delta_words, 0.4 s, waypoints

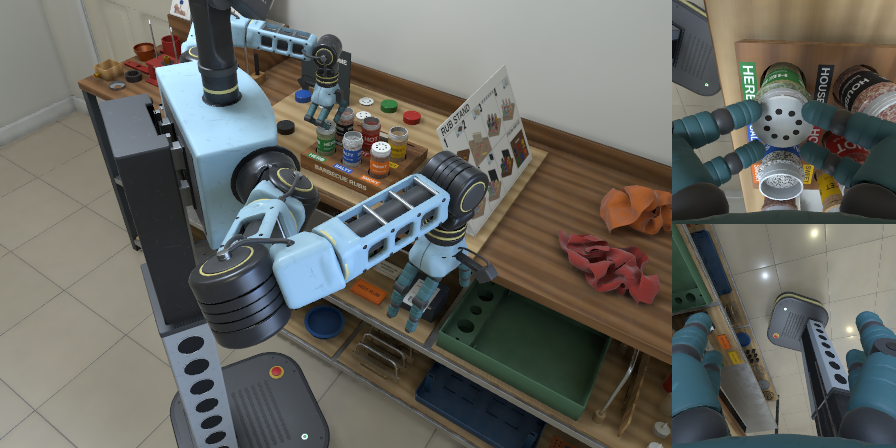R 161 652 556, 0 100 0, -73 0 -69, 112, tips 19 -66 131, 19 66 131, -19 66 131, -19 -66 131. L -10 825 1314, 0 100 0, 55 0 84, 26, tips 19 19 109, 19 -23 110, -19 -23 110, -19 21 109. Base. Camera 966, 1 67 74, 100 -2 0

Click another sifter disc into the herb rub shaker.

R right 0 tipaway 0t500500500i500500500m500500500r500500500 L up 1 close 10t500497500i500507499m500507499r500495500 B500500500
